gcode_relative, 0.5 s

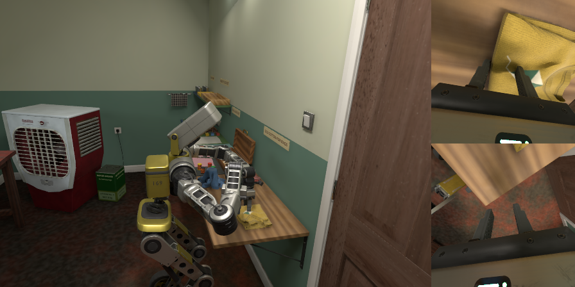R 268 -242 912, 1 0 -100, 94 -33 1, 38. L 418 -6 773, 0 -8 -100, 2 -100 8, 49. Base. Camera -30 -1246 1570, 19 93 -31, 98 -19 3

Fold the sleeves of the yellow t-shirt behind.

T2 G91 G1 X0.4 Y-1.3 Z-3.2 A-0.2 B-0.1 C0.0 S39.8
